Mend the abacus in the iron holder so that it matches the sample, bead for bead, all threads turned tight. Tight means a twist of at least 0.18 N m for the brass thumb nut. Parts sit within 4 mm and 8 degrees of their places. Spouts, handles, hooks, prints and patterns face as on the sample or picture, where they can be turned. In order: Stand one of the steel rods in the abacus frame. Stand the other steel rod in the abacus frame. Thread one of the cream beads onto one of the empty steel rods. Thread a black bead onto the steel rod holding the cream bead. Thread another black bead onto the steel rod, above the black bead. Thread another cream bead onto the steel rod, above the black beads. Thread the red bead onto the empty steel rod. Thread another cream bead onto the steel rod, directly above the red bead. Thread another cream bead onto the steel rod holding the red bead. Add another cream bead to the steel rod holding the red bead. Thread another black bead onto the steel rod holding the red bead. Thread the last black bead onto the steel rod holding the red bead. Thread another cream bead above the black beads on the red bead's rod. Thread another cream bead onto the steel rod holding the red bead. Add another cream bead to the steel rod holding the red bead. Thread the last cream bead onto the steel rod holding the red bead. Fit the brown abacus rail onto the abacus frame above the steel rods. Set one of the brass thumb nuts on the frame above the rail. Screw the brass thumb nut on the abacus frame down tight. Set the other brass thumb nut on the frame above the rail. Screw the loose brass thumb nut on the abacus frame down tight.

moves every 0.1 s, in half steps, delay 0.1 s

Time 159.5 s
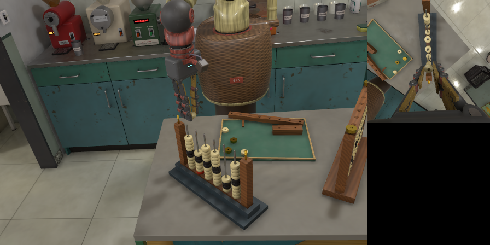C533 R492624455500600500425500434024e519506546

hold
hold
Re499502488
R504496504
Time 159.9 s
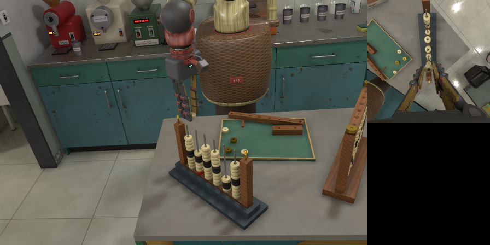C533 R492624455500600500425500434024e519506545

R504498502
hold
hold
R506518497
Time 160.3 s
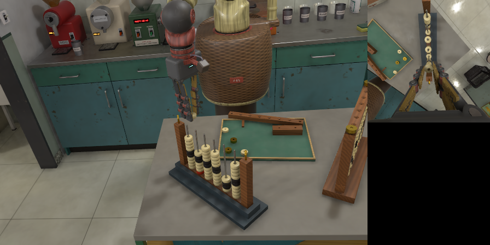C533 R492624455500600500425500434024e519505545

R511538489
R511546491
R505536492498500500500
R502526502
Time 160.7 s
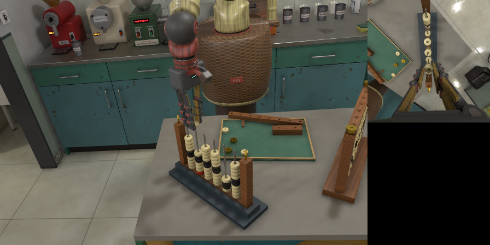C533 R493632453500600501425500434024e519510542

R501520506
R501530506
R502550504
R500570504
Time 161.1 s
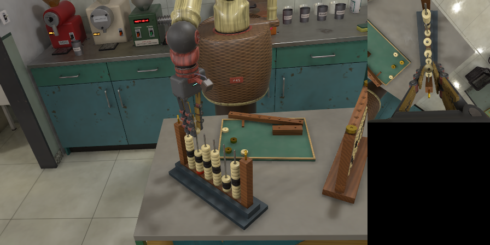C533 R493639453500600500425500434024e518512540

R500576504
R499564506
R502542504498500500511
R502516504
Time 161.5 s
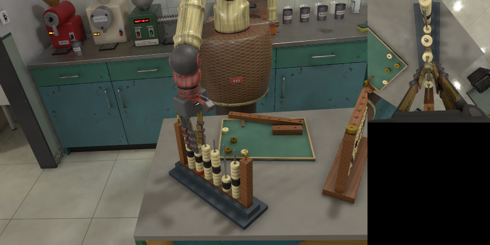C533 R493654453500600500425500434024e517521536

hold
hold
hold
hold
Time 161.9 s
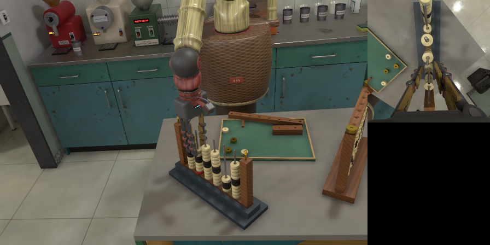C533 R493655454500600500425500434035e517522535

hold
hold
hold
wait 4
R502466504
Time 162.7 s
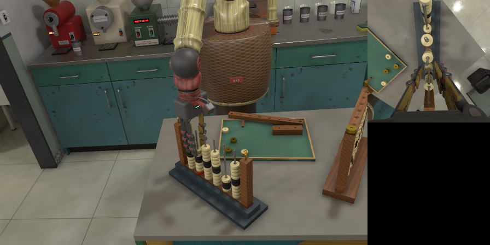C533 R493655453500600500425500434035e517522535

R502436504
R500406502
R505402507
R521406516
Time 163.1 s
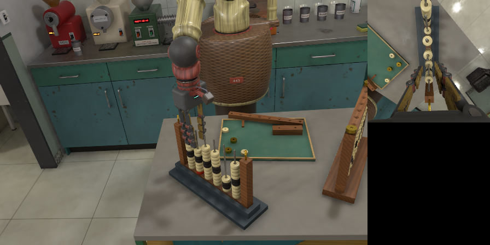C533 R493645454500600499425500434035e518516539

R542428530
R562472546
R575512555
R575546557502500500500
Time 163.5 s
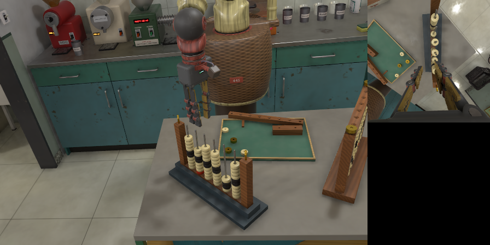C533 R503632460500600499425500434035e525503547

R568560552
R560572548
R554578543
R551582541500500500500
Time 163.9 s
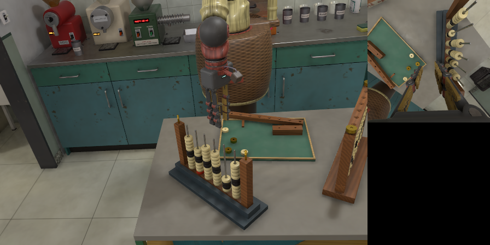C533 R517646470500600500425500433035e530505546

R547584538
R545584536
R543584538
R539578534
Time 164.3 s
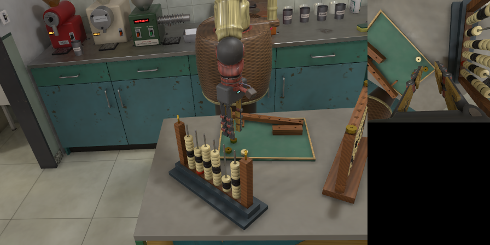C533 R527664477500600500425500433035e535512542

R534568529
R526552522
R517532516
R507514509
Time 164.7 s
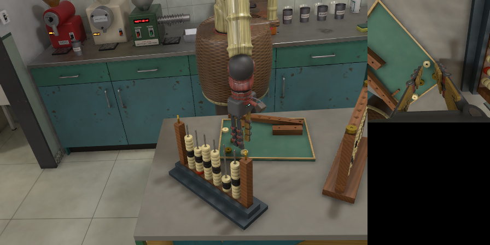C533 R534678482500600500425500433035e538519538

hold
hold
hold
hold
hold
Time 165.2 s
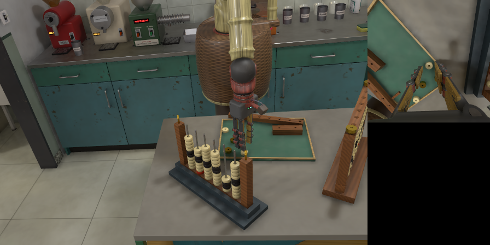C533 R535679483500600500425500433035e538519538

R496498502
hold
R496496502
hold
hold
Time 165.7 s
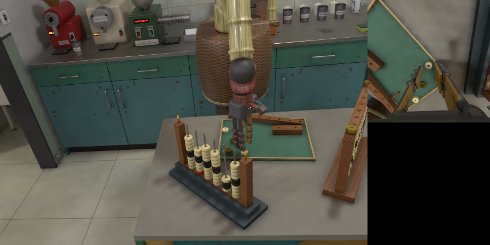C533 R535679483500600500425500433035e538520538

R498512504500498500500
R498526504
R497532506500498500500
R498524502
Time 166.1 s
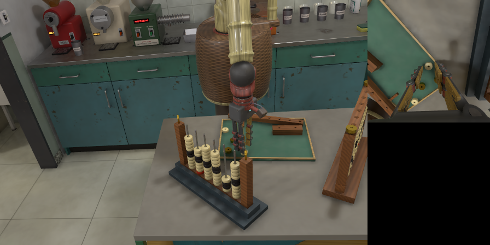C533 R534684483500600500426500433035e538523536

R498518502
R498516502
R498510504
hold
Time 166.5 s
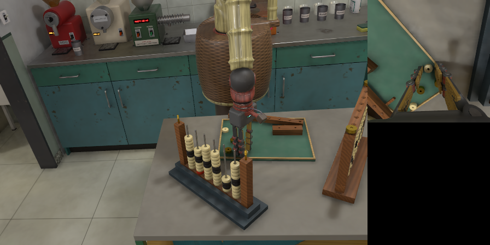C533 R534687483500600500426500432035e538526535

hold
R500498502500504500485
R498498502500506500500
R498498502500506500500
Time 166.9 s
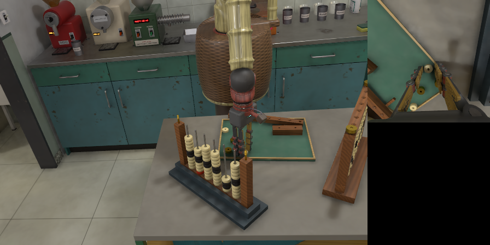C533 R534687483500600499425499434034e538526535

hold
hold
hold
hold
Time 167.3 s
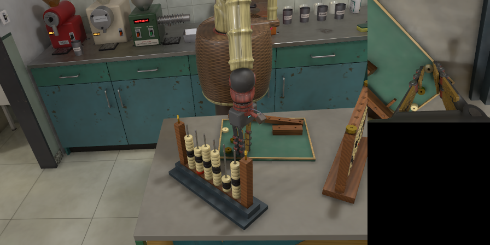C533 R534687483500600500424499435024e538526535

R500496504500500500494
Re497506486
hold
hold
R494466499
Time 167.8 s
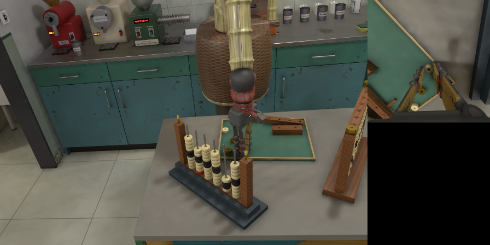C533 R534687483500600500424499435024e538526534

R486434495
R472406481
R456402474
R447400465502498498500
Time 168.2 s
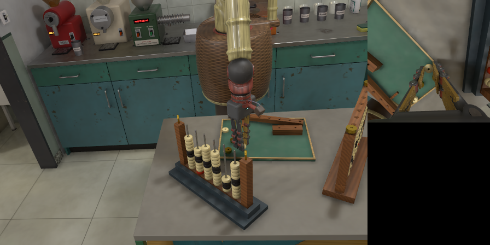C533 R531674481499600499424499435024e535515540

R445404463
R443402463
R443402463
R443404463
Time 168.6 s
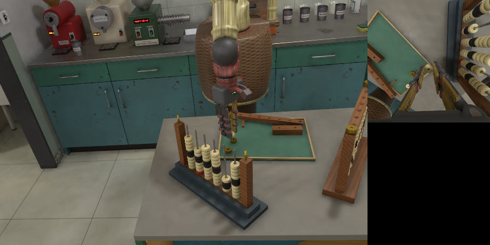C533 R520657474500600500424500434024e531508544

R439408460
R434414456500498500500
R430422454
R430432454
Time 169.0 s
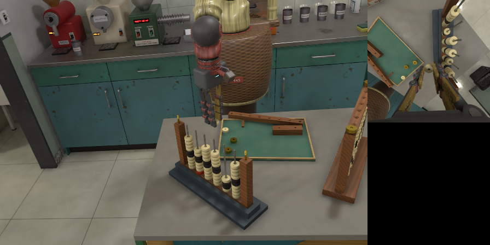C533 R506635464500600500425500434024e524503547

R433444458
R449458467
R466470479
R485482491
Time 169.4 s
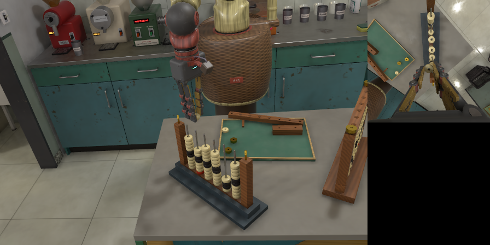C533 R494626456501600500425501434024e519505546

hold
hold
hold
hold
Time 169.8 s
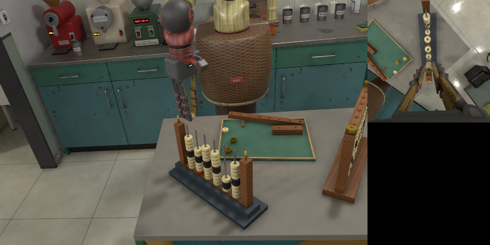C533 R492624455500600500425500434024e518505545

hold
R502498502
R504498502
hold
hold
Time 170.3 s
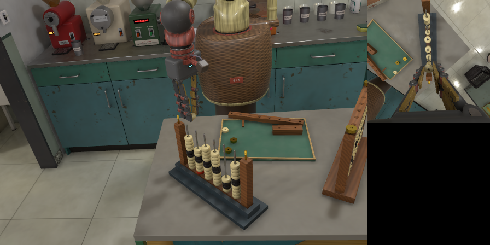C533 R492624455500600500425500434024e519506545

hold
R506516497
R513534489
R513542489
R507532493
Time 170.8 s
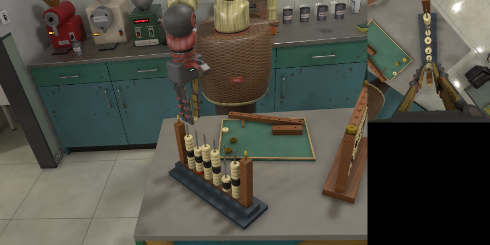C533 R493629453500600500425500434024e519510542

R504524502
R502518504
R501524506
R501538506
